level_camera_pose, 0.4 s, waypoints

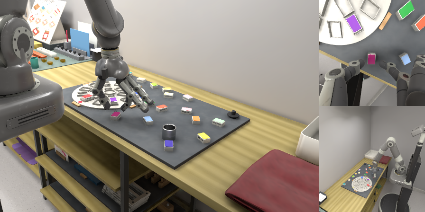R -139 425 937, 6 100 2, 97 -5 -25, 39, tips 0 -32 175, 30 121 161, 0 30 178, -30 120 161. Base. Camera 492, 2 41 91, 100 -4 0
R465606484506600502597495475039t500500500i500500500m500500500r500500500 B500500500

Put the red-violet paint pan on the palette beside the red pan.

R466607484506600502597495476039i500502498r500503497
